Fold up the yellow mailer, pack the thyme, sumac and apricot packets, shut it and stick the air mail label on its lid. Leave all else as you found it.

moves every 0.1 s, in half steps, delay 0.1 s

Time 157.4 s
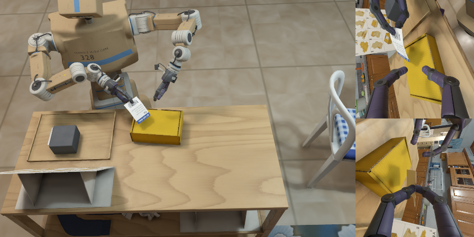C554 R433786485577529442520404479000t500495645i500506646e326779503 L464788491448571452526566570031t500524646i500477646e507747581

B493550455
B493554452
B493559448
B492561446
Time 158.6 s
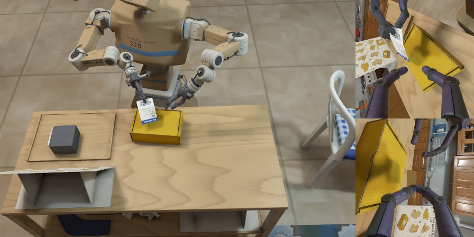C554 R450786485538529412507404472000t500495645i500506646e367779555 L480788475431571484557566548031t500524646i500477646e562747531

B492562445
B493557449
B493553452
B493551454
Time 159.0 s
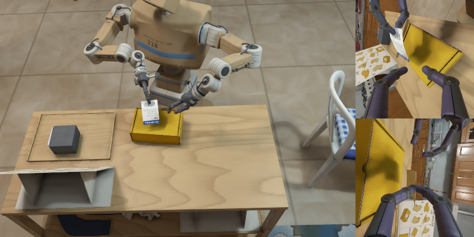C554 R454786483523529407502404471000t500495645i500506646e384779566 L483788468429571496564566538031t500524646i500477646e573746510

B494546459
B495540464
B495535469
B495530473
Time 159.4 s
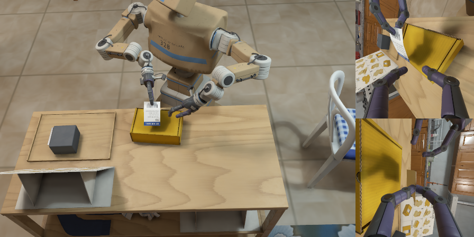C554 R458786482512529405499404471000t500495645i500506646e397779572 L484788463429571504568566531031t500524646i500477646e579746495

B496524479
B497518484
B499511490
B500505495
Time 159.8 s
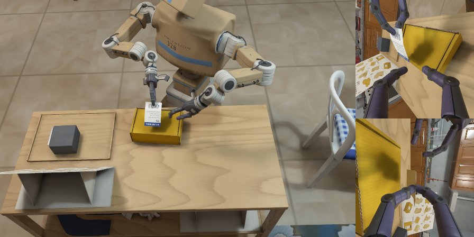C554 R460786481508529405497404471000t500495645i500506646e403779574 L485788462430571507569567527031t500524646i500477646e580746489

hold
hold
hold
hold
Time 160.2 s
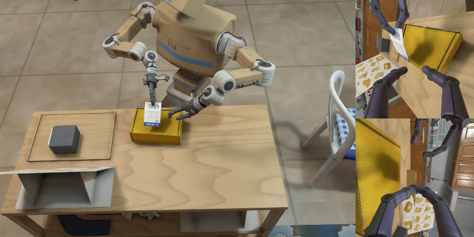C554 R459786481507529404497404471000t500495645i500506646e404779574 L485788461430571507570567527031t500524646i500477646e581747488

hold
hold
R495510503 L480500498
R492524502 L461504493
R491528501 L453506491500502500500
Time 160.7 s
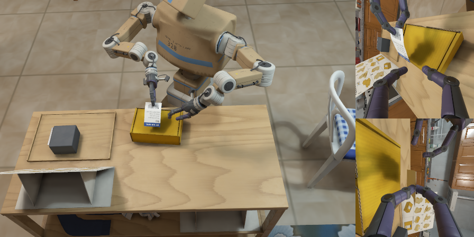C554 R459788481507529405497404471000t500495645i500506646e403780575 L482789460430571507570566527031t500524646i500477646e576746487

R492526502499502498500 L455504492
R495522503 L457504498
R499518503 L457504503
R500514504 L455506504
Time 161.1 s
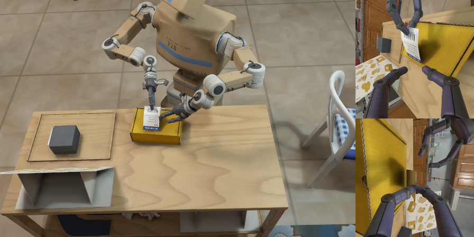C554 R457794480507529404496404471000t500495645i500506646e402783576 L473790459430571508570566527031t500524646i500477646e569746485

R500514504503500501500 L455506504
R501514506513500499500e509500492 L462508507
R502514511524498497500 L470514509
R502514511530500496500 L473514509
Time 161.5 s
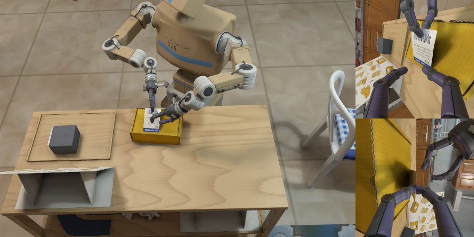C554 R458798481507533406496406467000t500495645i500506646e402784576 L464793459430571508570566527031t500524646i500477646e561747485

R500514512533500496500 L473514509
R499510510534500498500 L471514510
R499510510536502497500 L471514510
R501508509536502497500e534444475 L473516509
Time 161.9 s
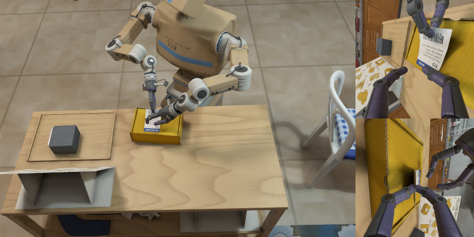C554 R458802483509556418493418444000t500495645i500506646e411778570 L457797461430571508570566526031t500524646i500477646e554749484

R501508509534500498500e526436482 L476516510
R499502510522500498500 L486518511
L495522508
L500524507
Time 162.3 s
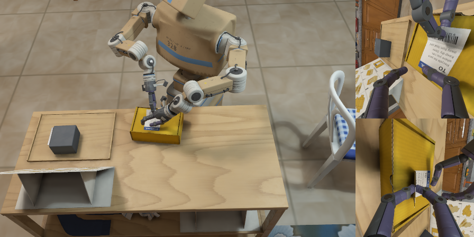C554 R458805484510571430491430429000t500495645i500506646e414770567 L452802462430571508570566527031t500524646i500477646e552752484

R499498503 L500522507
L501514506
Lt500504502
Lt500506503
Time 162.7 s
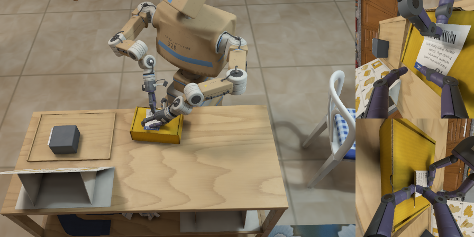C554 R458805484510571430492431429000t500495645i500506646e414770567 L453805463429570508570567526025t500518644i500477646e553754483

L499504503t500508503
Lt500509503
Lt500510503
Lt500511503
R498496504 Lt500512503
Lt500512503
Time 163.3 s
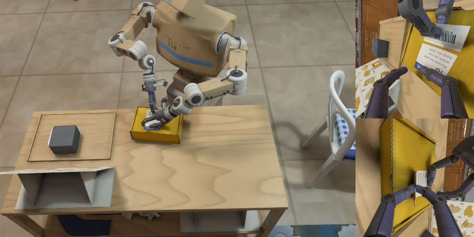C554 R458805484510571430492431428000t500495645i500506646e414770567 L452805463429570508569567526026t500519645i500477646e552754483

Lt500513504
Lt500514504
Lt500514504
Rt500512494i500479488 L502508508t500515503
Rt500501500i500499500 L503508517
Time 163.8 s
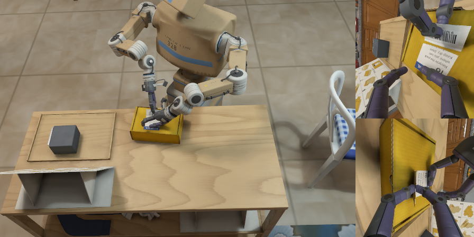C554 R458805484510571430492431428000t500495645i500506646e414770567 L452804463429570508569567526027t500520645i500477646e553754483

R497496502t500498500i500502500 L503508524t500516503
R497494499t500496500i500504500 L503508528
R496492498t500489500i500510500e500484500 L504508530t500517503e503498501
R498492497t500486500i500512500e498480501 L504510530
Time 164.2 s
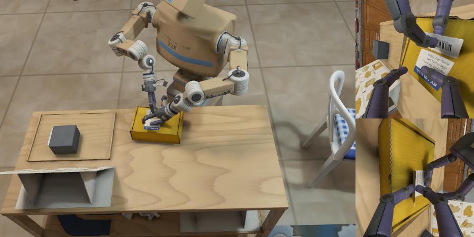C554 R458804484510571430492431428000t500492645i500508646e414769567 L453804466429570507569567526028t500521645i500477646e554754483

R499492498t500486500i500509500e500486500 L504508530
R498492497t500489500e500486500 L504510530t500517503
R499492498t500493501i500502501e497488499 L503510524
R498494501 Lt500517503
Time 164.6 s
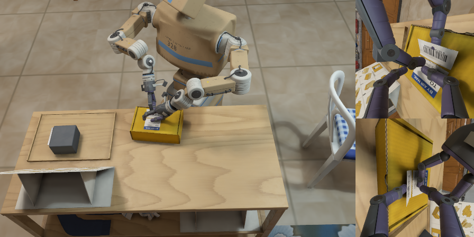C554 R458803483510571430492431428026t500476645i500519646e414765567 L453804472429570507569567526029t500522645i500477646e557753483

Rt500499501
Rt500501501 L502510508
Rt500503501
Rt500503501
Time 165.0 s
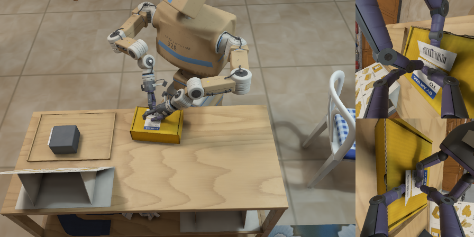C554 R457802483510571430492431428028t500475646i500519647e414764568 L453804472429570507569567526029t500522645i500477646e557753483

R500498507t500503500
R500494519498498501500t500503500
R500492528498496504500e482488509
R501490532496492505500t500504499e478486513
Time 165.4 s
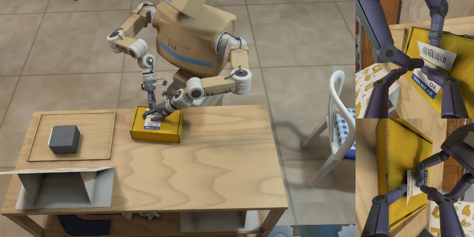C554 R457803484510570430493430429025t500478647i500519647e413765568 L453804473429570508569567526030t500523645i500477646e557753483

R500488535496490505500e475488513
R500488535497488507500t500505498e476486515 Lt500514503
R499486533497488507500e477484516
R499488533497488507500t500504498e477486516 Lt500515504
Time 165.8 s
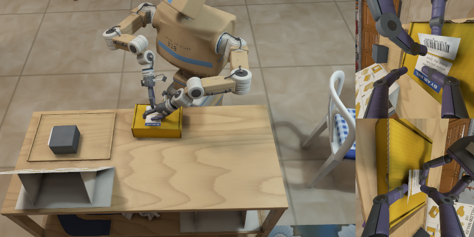C554 R457801491512568428502427432025t500478647i500519647e407761572 L453804473429570508569567527031t500524646i500477646e557753483

R499492529499490505500t500505497 Lt500513503
Rt500505497
Rt500506497
hold
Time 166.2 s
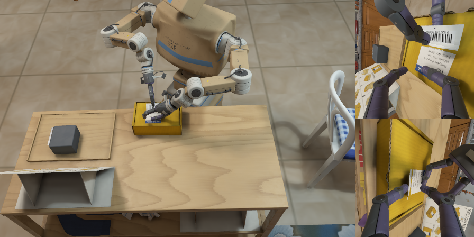C554 R457801494513568428507427432024t500479647i500519647e405761573 L453804473429570509569567527029t500523646i500477646e557753483

Lt500514503
R502494499502502499500t500505498 L501512495t500513503
R500496488502506496500 L502510487499498498500
R498498478505508492500t500504498 L500510481
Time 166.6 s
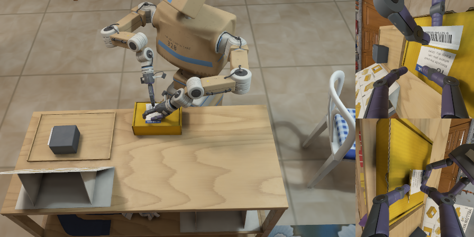C554 R457801493513568428505427432020t500483645i500519647e406760573 L453804472429570508569567527030t500523646i500477646e557753483

R500500472505510492500t500502499 L501508478499496498500
R498504473503510493500t500499501 L502508480t500512503
R499504475505510492500t500496502 L500506481
R499504482504508495500t500494503 L501508490499498498500
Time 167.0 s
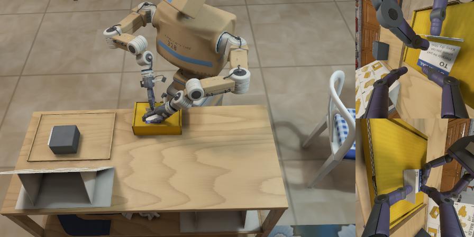C554 R457802486512571430495430429016t500487643i500519647e410760570 L453804468429570507569567528031t500524646i500477646e555753483

R499500494t500493503 L502510503t500510502
Rt500492503 L504514514
Rt500492503 L504514521t500510502
Rt500492502 L502510527
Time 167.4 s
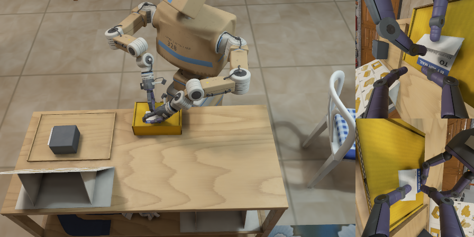C554 R457802485511571430494431428019t500484645i500519647e411760570 L453804469429570506569567528028t500521645i500477646e556753483

Rt500496501 L502508527
Rt500501500 L503508528
L503508528t500514503
Rt500501500 L502508527
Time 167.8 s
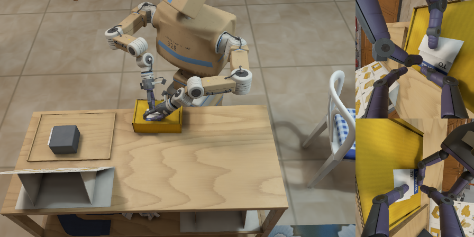C554 R457802485511571430494431428023t500480646i500519647e411760570 L454804474429570506569567528027t500520645i500477646e558753483

L503508524
Rt500501499 L502508520t500515503
L501508518
L502508515t500516503
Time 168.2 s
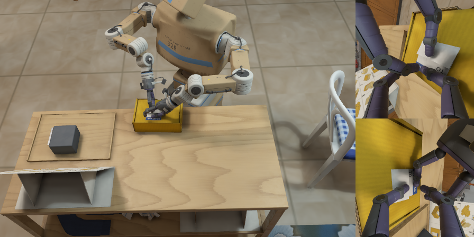C554 R457802485511571430494431428023t500480646i500519647e411760570 L454804477429570506569567528027t500521645i500477646e558753483

Lt500516504
hold
hold
R498490504 L501510495t500516503
R496482505 L501510483
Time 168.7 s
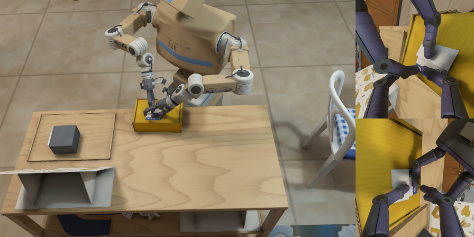C554 R457802485511571430494431428023t500480646i500519647e411760570 L454804478429570506569567528028t500521645i500477646e559753483

R497480507 L502510473t500516503
R496484509 L503512466
R499492514e492488507 L503512466
R501498518e491488508 L503512466
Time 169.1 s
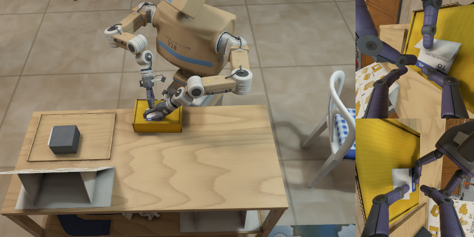C554 R456799487511571430494430428022t500481646i500519647e410757571 L454804472429570507569567528029t500523645i500477646e557754483

R501498521e489490509 L504512467
R501498525e487490510 L504512472
R503492531e487482513 L504512476
R502486534e486474516 L503510482
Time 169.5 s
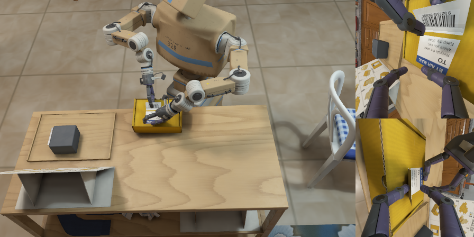C554 R456799491511571430494430429022t500481646i500519647e408756572 L454804466429570507569567528029t500522645i500477646e555754483

R501490525t500499501e492484510 L503510489
Re496494505
Lt500513503
Lt500512503
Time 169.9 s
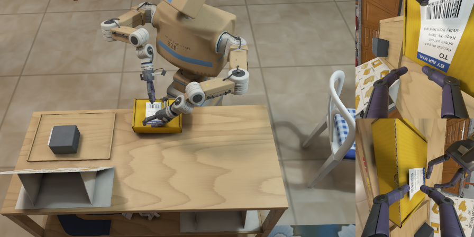C554 R457797495511571430494430429022t500481646i500519647e406752574 L454804463429570507569567528031t500524646i500477646e554754483

R500498504
R499498517 L503508505
R499496533t500498501e485490514 L502508511t500512502
R502500546t500498500e482478520 L502508515t500512502
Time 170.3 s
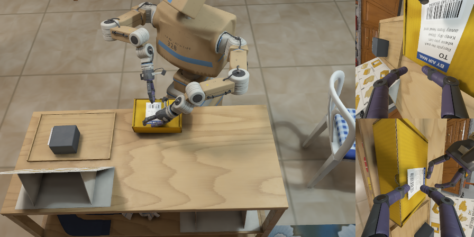C554 R457797496511571430494430428022t500481646i500519647e406751575 L454804464429570507569567528030t500523646i500477646e555754483

R505506551t500499500e484484517 L502508520t500511502
R507510554e487480517 L501508518
R507518554t500501500e489480516 L502508515
R511526552 L501506513
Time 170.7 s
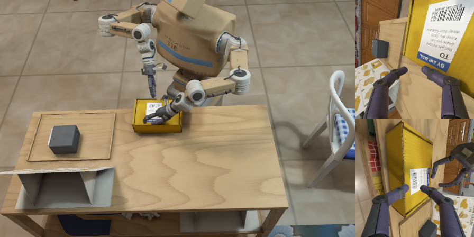C554 R458799508511570430494430429023t500480646i500519647e402746579 L454804467429570507569567528029t500522645i500477646e556754483

R510532548e497500502 L502504511
R511544538 L503500512
R511552526e500564477 L503494512
R513564513e499582475 L502482511
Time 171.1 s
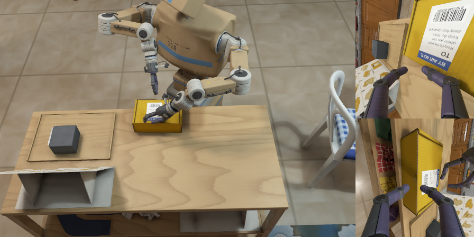C554 R460807516511571430494430429022t500481646i500519647e403746579 L454804468429571506569567528030t500524646i500477646e557753483

R510568501e504552484 L501476509t500508502
R504542500500500500500e500520496 L500482507t500503501
R501514502e495506503 Lt500495499
Lt500491498
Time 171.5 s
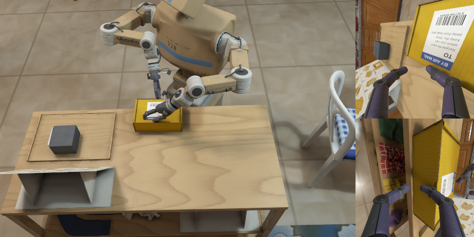C554 R462819517511571430494431428022t500481646i500519647e404757575 L454801470430571506569566528040t500533648i500477646e557751484

Lt500492498
R501496502 Lt500495499
R500498488 L500498504500498500500
R501498474 L500498504500496500500
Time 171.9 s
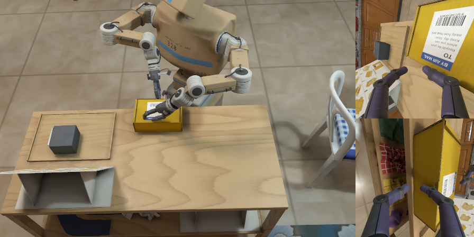C554 R462820516511571430494431428022t500481646i500519647e403758575 L454800470430571506569566528031t500524646i500477646e557751484

R500498469 L500500504500496500500
R500500469 L503500505498496501500
R497500469 L503500505498496501500
R499498468 L501500506500496500500
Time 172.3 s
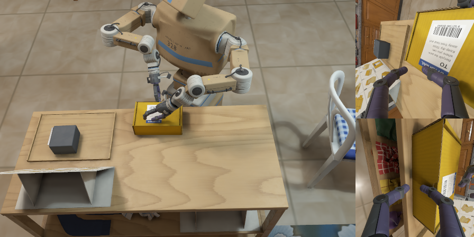C554 R461820509511571431494431428022t500481646i500519647e404760574 L455801470429571504568567530030t500524646i500477646e558752483

R498498471 L499500505500496500500
R500498472 L500502507500496500500
R499498482 L500508507
L501514509
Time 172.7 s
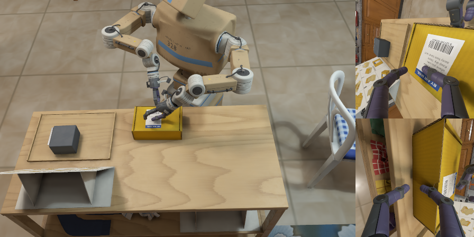C554 R461820503511571431494431428022t500481646i500519647e405762573 L455802471429570502567567532030t500524646i500477646e558752483

Ri500500499 L502516511
L500514512
L499510517
L498506524t500505501e498496501
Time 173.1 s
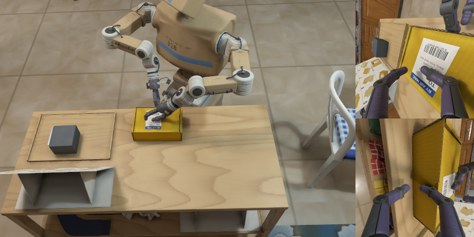C554 R461820502511571430494431428022t500481646i500519646e405762573 L455805472429570502567567532025t500519644i500477646e559754483

Ri500500501 L500504528t500507502e497494502
L502502529t500509503e500500500
L502502529t500510503e497504499
L502502529t500511503
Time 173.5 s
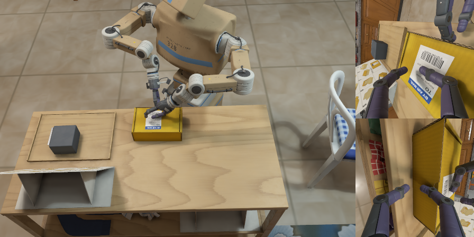C554 R461820502511571430494431428022t500481646i500519647e405762573 L455805477429570502567567532025t500518644i500477646e560753483

L502504529t500511503
L500504528t500511503
L500504531t500512503
L500504528t500513503
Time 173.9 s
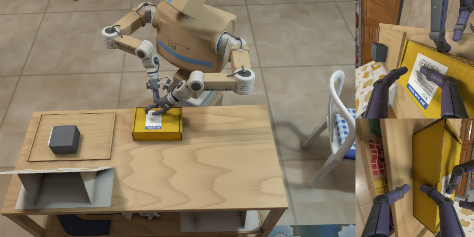C554 R461820502511571430494431428022t500481646i500519647e405762573 L455805483429570501567567532027t500520645i500477646e560753483

L501506521t500513503
Lt500513503
L500506507501500497500t500514503
hold
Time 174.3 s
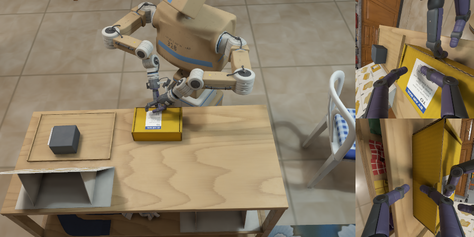C554 R461820502511571430494431428022t500481646i500519647e405762573 L455805485429570501567567532027t500521645i500477646e560753483

Lt500515503
hold
R498494508t500495500i500505500 L503500505t500522503i500494500
R485476530t500483500i500520500 L511464503t500537500i500482500
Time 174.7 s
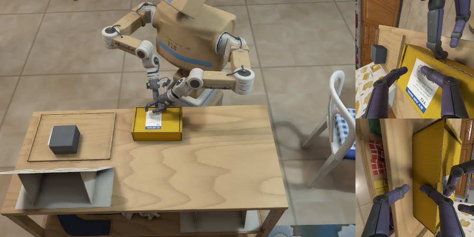C554 R461820502511571430494431428023t500480646i500519647e405762573 L455804485429570501567567532031t500523645i500476647e560753483

R472456550498496501500t500477500i500525500 L525430499t500542498i500481500
R455446546499488503500i500519499 L552430494497502499500t500532495
R439444530499482503500 L581448486496504500500t500499499
R431446514498478504500e431488575 L595462480496504500500t500484502e587494515
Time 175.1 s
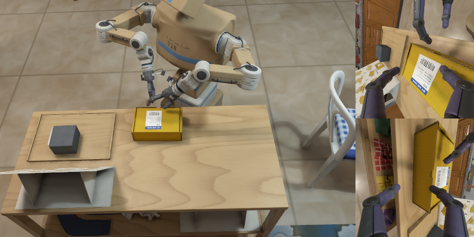C554 R454811510515570431499430429066t500458647i500541647e398757580 L463793484429571501567567531089t500564643i500459647e566748485

R429446506496474505500i500501500 L599468478497504499500t500481502e587496520
R428446504497474507500 L600468479497506499500t500489501
R428446504499474505500 L599470482497506499500
R427446502498474504500 L600470479496504498500
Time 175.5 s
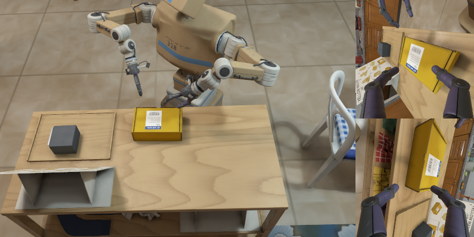C554 R436798512526570433517429432070t500457646i500543646e383754599 L488786478429570501568568527070t500544646i500457647e590749490

R432452504498476504500 L592472482496504498500
R457468503497484502500 L557480489
R485488502498494501500 L520492498
hold
